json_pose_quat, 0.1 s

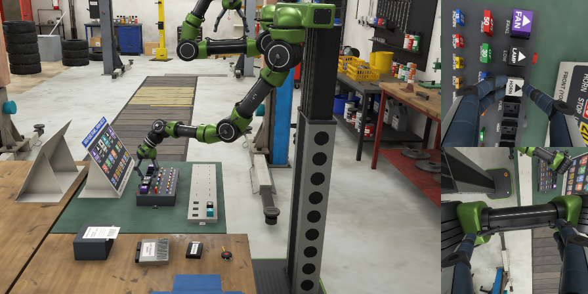R 256 -223 1500, 0 0 -100, 100 0 0, 126, tips 0 -75 146, 12 74 147, -12 74 147. L 636 17 859, 0 21 -98, 100 2 1, 22, tips 0 20 144, 12 -19 146, -12 -19 145. Base. Camera 358 1816 1647, -3 -94 -33, -100 2 2
{"right": {"position": [0.256, -0.223, 1.500], "rotation": [0.000, -0.707, -0.707, 0.000], "gripper": 0.126, "thumb": [0.000, -0.075, 0.146], "index": [0.012, 0.074, 0.147], "middle": [-0.012, 0.074, 0.147]}, "left": {"position": [0.636, 0.017, 0.859], "rotation": [0.073, -0.695, -0.711, -0.077], "gripper": 0.022, "thumb": [0.000, 0.020, 0.144], "index": [0.012, -0.019, 0.146], "middle": [-0.012, -0.019, 0.145]}, "base": [0.000, 0.000, 0.000]}

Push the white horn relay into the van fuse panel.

{"right": {"position": [0.258, -0.223, 1.500], "rotation": [0.001, -0.707, -0.707, 0.001]}, "left": {"position": [0.635, 0.018, 0.852], "rotation": [0.074, -0.695, -0.712, -0.075], "gripper": 0.007, "thumb": [0.000, 0.000, 0.137], "index": [0.012, -0.002, 0.140], "middle": [-0.012, -0.004, 0.140]}}
